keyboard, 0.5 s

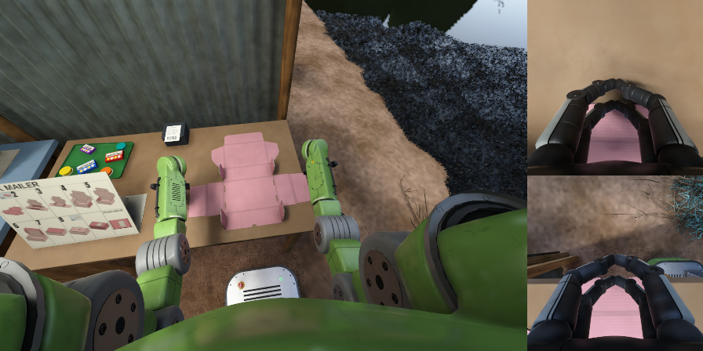R 249 774 441, 25 97 4, 15 0 -99, 0, tips 18 -5 146, 18 4 146, -18 5 146, -18 -5 146. L -378 776 347, -25 97 -4, -15 0 99, 0, tips 18 5 146, 18 -4 146, -18 -5 146, -18 5 146. Base. Camera 820, 0 85 52, 100 0 0

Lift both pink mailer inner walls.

R> a1 f2 w1 l1 L> w2
